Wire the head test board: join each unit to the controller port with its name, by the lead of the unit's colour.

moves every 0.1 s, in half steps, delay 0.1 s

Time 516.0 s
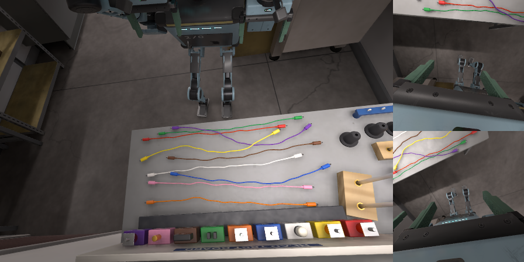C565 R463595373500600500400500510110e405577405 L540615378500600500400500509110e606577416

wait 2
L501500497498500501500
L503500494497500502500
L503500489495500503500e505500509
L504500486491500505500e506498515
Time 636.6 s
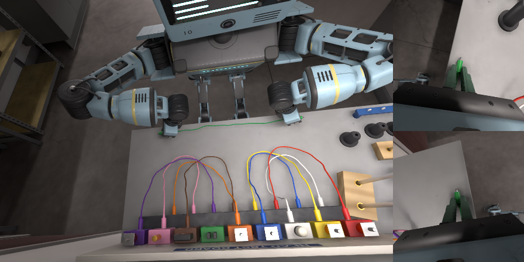C565 R443680330450587496492500600012e397612332 L580680338550587504507500400012e626611343

R508448482500464500500 L477432488494536506500
R506448478501464502500 L462428478496536505500e483454507
R500454468500464500500 L445438465496536505500e464454493
R493460460500464500500 L428448454496536505500
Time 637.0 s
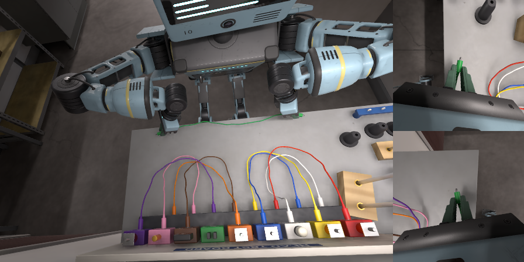C565 R445670326453587483466500594012e395608335 L574666335545589487481495402012e625604346

R485468453498466501500 L418456450496536505500
R480474449498466501500 L415460448494536506500
R479478447499464498500e461508536 L414462446494536506500e446478478
R479484447500462500500 L414462446494538506500e443478482
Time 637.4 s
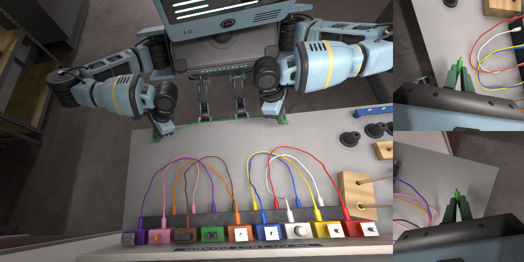C565 R441662314461587470440501580012e387608343 L553655322535589471452490413012e611596339

R479488447500464500500 L415460448494536506500
R481490446498464501500 L415462448494536506500
R484494444498464501500 L415466445494536506500
R490496441500464500500 L417468439494538506500
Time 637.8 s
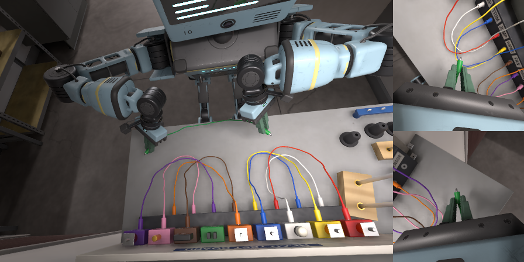C565 R436660303470587460421500561012e381612349 L535647311522589459431485429012e600594335

R492500442499464498500e482530513 L419472436494538506500e459502484
R494504441497464499500 L421478430494536506500e461506483
R499508443498464501500 L425484425494536506500e464514481
R504512442498464501500 L429488421494536506500e467516482
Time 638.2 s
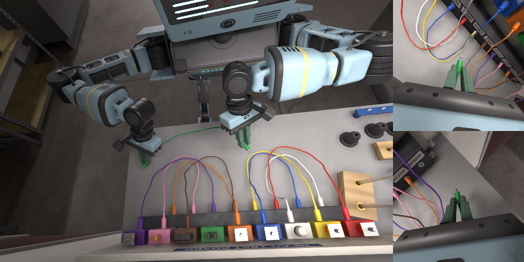C565 R435661292480587454409501541012e378616351 L520642298508588453417480448012e593594332

R507516443500462500500 L435494415494538506500
R508516445500464500500 L439500413494538506500
R510518446497464499500 L440502412494538506500
R513518446497466499500 L443502413494536506500
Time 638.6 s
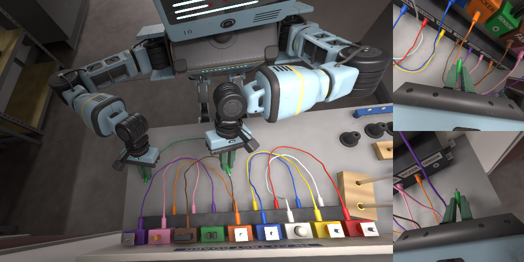C565 R437664279493587451401501515012e378619350 L506640280491585449406475475012e586599328

R512518449500470500500 L452504419496528505500
R514520448500476500500 L463506427498522504500
R514524448 L477508432498512504500
R519526452 L489508437
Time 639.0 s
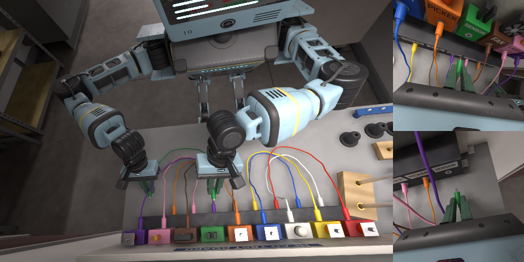C565 R439669268503587450400501495012e380621347 L496641263479584450404473494012e577606324

R518522462 L497506451
R513514474 L501504465500500500500
R507508484 L501504478
R504502491 L500502488
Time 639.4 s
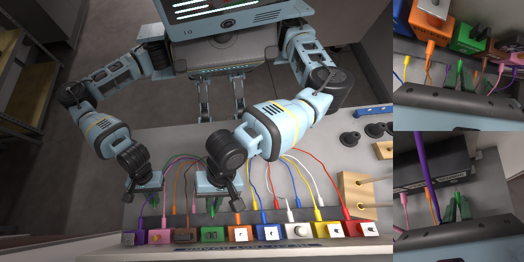C565 R443673260503586450400501495012e385623340 L496642253478583449404472495012e571609323

R500500496500498500500
hold
R500500500500500500500 L500500500
hold
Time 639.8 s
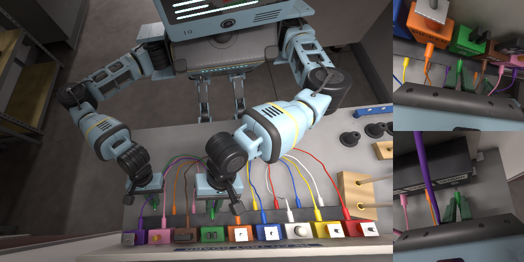C565 R443673259503586450400501494012e385623340 L496642252478583449404472495012e570610323

hold
R500500496 L498498497
R498498489e508494493 L498498492
R499498487e508494493 L498498489
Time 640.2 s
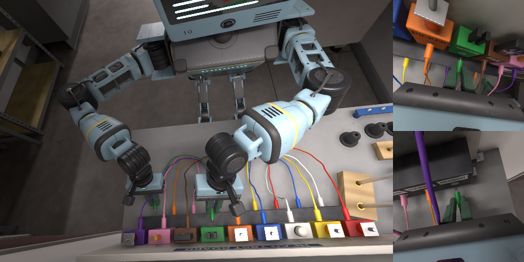C565 R443673259503586450400501495012e386623339 L496642251479583449404472495012e570610323

R501500486e506498494 L500500488
R501500486e508496493 L501500486
R502500483e512496489 L500500484
R502500476 L502500476
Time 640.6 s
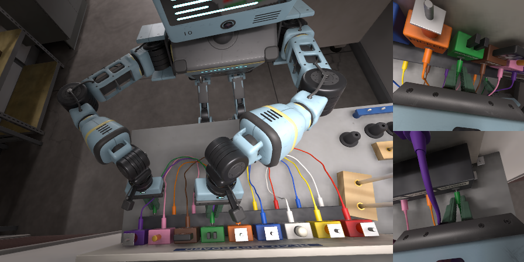C565 R443673256503587450400501495012e387622338 L496642249479584450404472494012e568611323

R501502469 L501502469
R499502475 L501502474
R500502479
hold
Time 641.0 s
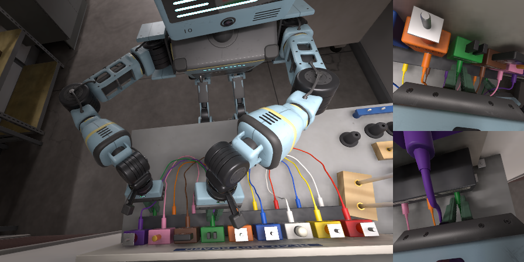C565 R443673254503587451400501495012e389622336 L496642247479585451404473494012e564612323

hold
R500500493 L499500491
R501500502 L500500500
R500500504 L501500502
L501500502
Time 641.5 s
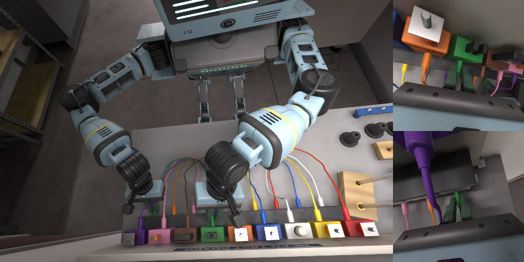C565 R443673254503587450400501495012e389622336 L496642247479584450404472494012e566611323

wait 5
L500498504
hold
hold
hold
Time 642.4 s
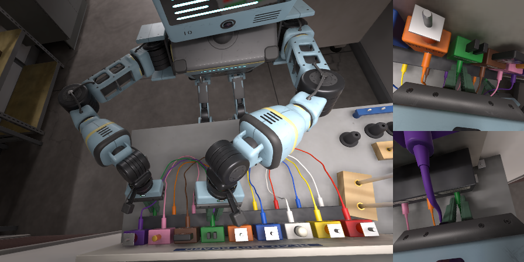C565 R443673254503586450400501495012e388622337 L496642247478583449404472495012e567611323

L501498502500500500500
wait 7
R502500503500500500515 L500500500500500500515
hold
hold
R498498501
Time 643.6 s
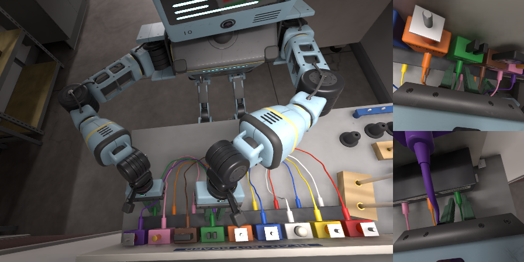C565 R443673254503586449400501495026e388622337 L496642247478583449404472495027e567611323

L500500500
R500500500
hold
hold
hold
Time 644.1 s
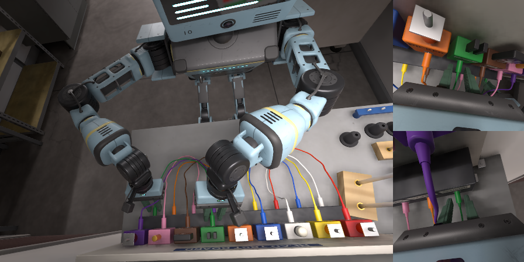C565 R443673254503586449400501495027e388622337 L496642247478583449404472495027e567611323

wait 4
R499488519 L503490517
R497474539 L506480535
R496460553 L512470549
R498452557 L516468556
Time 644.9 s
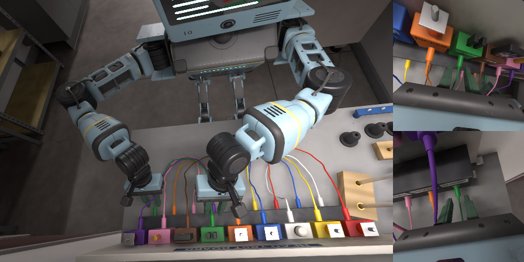C565 R443669260503586449400501495027e386621339 L497639252478583449404472495027e570609323

R496442558 L528470560
R497432559 L537472564
R498426561 L545472566
R498424561 L549472569
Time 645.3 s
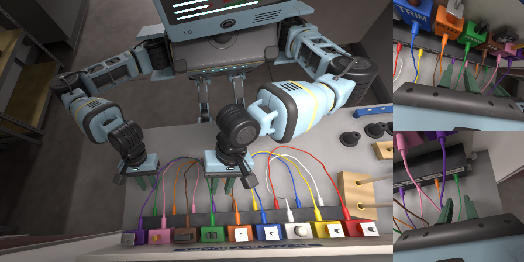C565 R442653274504586449400501495027e380617348 L504632268478583449404472495027e585603326

R496424562e490488522 L549474566
R497426559e494498513 L547476563
R497440548 L539480552
R498458533 L528486537
